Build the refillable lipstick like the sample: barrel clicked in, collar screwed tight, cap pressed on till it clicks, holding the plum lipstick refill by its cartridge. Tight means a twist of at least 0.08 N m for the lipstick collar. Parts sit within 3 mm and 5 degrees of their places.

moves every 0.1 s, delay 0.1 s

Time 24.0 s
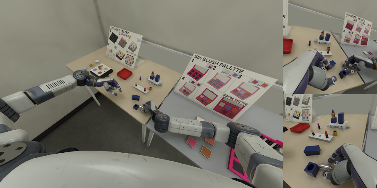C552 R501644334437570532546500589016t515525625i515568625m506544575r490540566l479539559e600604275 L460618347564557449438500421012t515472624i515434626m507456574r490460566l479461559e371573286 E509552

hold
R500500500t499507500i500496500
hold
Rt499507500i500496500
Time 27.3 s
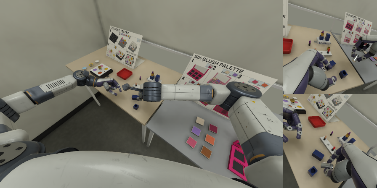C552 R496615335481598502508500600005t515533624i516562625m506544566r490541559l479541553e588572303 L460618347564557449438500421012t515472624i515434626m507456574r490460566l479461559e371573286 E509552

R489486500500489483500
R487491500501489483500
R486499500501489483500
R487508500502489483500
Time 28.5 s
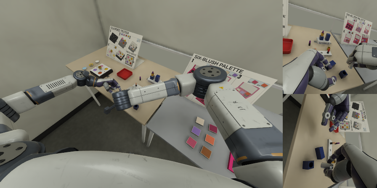C552 R488622335546587518463500593005t516533624i516562625m506544566r490541559l479541553e558561312 L460618347564557449438500421012t515472624i515434626m507456574r490460566l479461559e371573286 E509552

R497518498508489486500e485521496
R498517498508489486500e488518496
R498516498506491489500e491517496
R499516499504495493500e495516496
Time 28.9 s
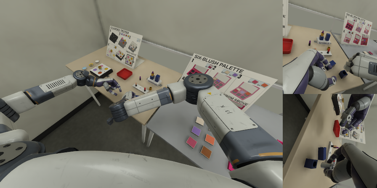C552 R488628335558574534450500587005t516533624i516562625m506544566r490541559l479541553e552569311 L460618347564557449438500421012t515472624i515434626m507456574r490460566l479461559e371573286 E509552

R500512499502498497500e498515496
Re500507498
hold
hold
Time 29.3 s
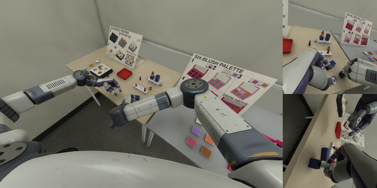C552 R488632334560571537447500585005t516533624i516562625m506544566r490541559l479541553e550575310 L460618347564557449438500421012t515472624i515434626m507456574r490460566l479461559e371573286 E509552

hold
R500504500501500501500e502507498
R500507500e504511497
R500509499501500501500e503514496
R500507500e502513496
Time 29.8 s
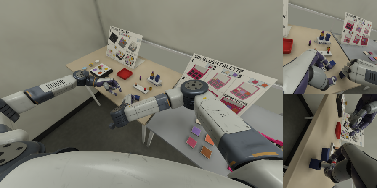C552 R488633334560571538447499585005t516533624i516562625m506544566r490541559l479541553e551577309 L460618347564557449438500421012t515472624i515434626m507456574r490460566l479461559e371573286 E509552

R500506500e502513495
R500506500e502512495
R500504500
hold
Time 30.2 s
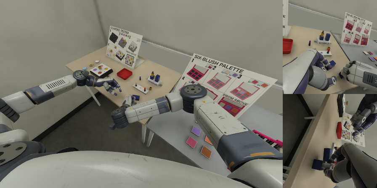C552 R487636334559571538447498585005t516533624i516562625m506544566r490541559l479541553e552581307 L460618347564557449438500421012t515472624i515434626m507456574r490460566l479461559e371573286 E509552

hold
R500497500e502501500
R500493500e503504499
R500490500e503506498
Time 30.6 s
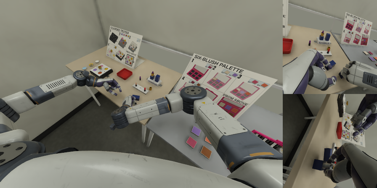C552 R487636334559571538447498585005t515533624i516562625m506544566r490541559l479541553e552582307 L460618347564557449438500421012t515472624i515434626m507456574r490460566l479461559e371574286 E509552

R500490500e503505498
Re502503499
R500497500
hold
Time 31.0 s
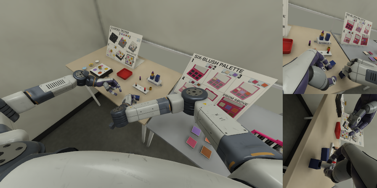C552 R487632334559571538447498585005t516533624i516562625m506544566r490541559l479541553e553584307 L460618347564557449438500421012t515472624i515434626m507456574r490460566l479461559e371573286 E509552

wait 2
R500503500501500499500e499505497
R500507500e499510495
R500509500501500499500e500512494
R500508500e501512495
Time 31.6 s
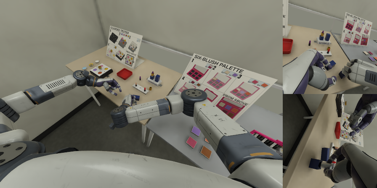C552 R488634334560570539447498585005t516533624i516562625m506544566r490541559l479541553e553586306 L460618347564557449438500421012t515472624i515434626m507456574r490460566l479461559e371573286 E509552

R500506500e501512494
R500506500e502512494
R500504500
hold
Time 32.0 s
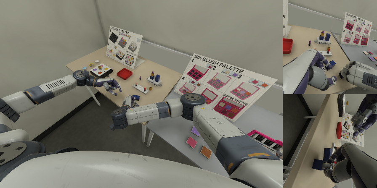C552 R488636334560570539447498585005t515533624i516562625m506544566r490541559l479541553e553591303 L460618347564557449438500421012t515472624i515434626m507456574r490460566l479461559e371573286 E509552

Rt502505499i500493498
Rt503507499i501492498m500500499r500501499l500500499
Rt502508498i501491497m500501498r500501498
Rt501504499i501496499m500500499r500500499
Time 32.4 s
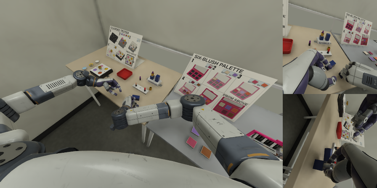C552 R487637334560570539447498585005t515533624i515562625m506544566r490542559l479541553e553591303 L460618347564557449438500421012t515472624i515434626m507456574r490460566l479461559e371573286 E509552

Rt500500499i500501500m500500501r500499501l500500501
Rt500498500i500503500
Rt500496500i500504500r500500501
hold
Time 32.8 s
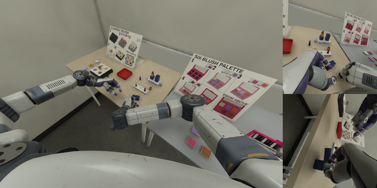C552 R487637334560570539447498585007t515532624i515564625m506544566r490541559l478541553e553591303 L460618347564557449438500421012t515472624i515434626m507456574r490460566l479461559e371573286 E509552

Rt500497500m500500502r500500501l501500501
Rt500498500m500499505r500499504l500500502
Rt500498500r500499505
R500498500498500502500m500500505r500499505e504503498
